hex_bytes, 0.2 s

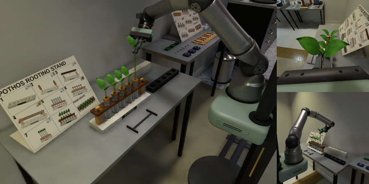R -15 431 993, -33 60 -72, -91 0 42, 4. Camera 1523, 0 57 82, 100 0 0

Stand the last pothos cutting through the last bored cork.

7B480083B800800800FF3
